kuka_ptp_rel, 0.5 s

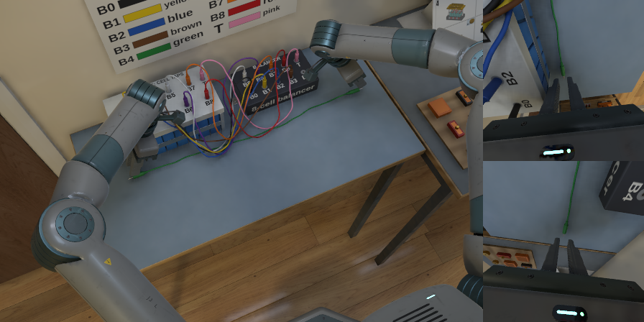R joints 114 28 -127 79 -86 92 -46, 706 -360 59, 0 -50 -87, 100 0 0, 19. L joints 114 25 -124 78 -77 87 -45, 707 288 58, -1 34 -94, -100 -1 0, 19. Torso joints 574. Base. Camera 120 213 1101, 42 -16 -89, -40 -92 -3

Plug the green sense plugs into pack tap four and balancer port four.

R: PTP_REL {A1 -3.77, A2 -1.26, A3 -0.20, A4 -0.78, A5 -0.87, A6 -1.80, A7 3.66}
L: PTP_REL {A1 -3.31, A2 -0.60, A3 -0.44, A4 0.55, A5 -1.73, A6 -2.60, A7 2.69}
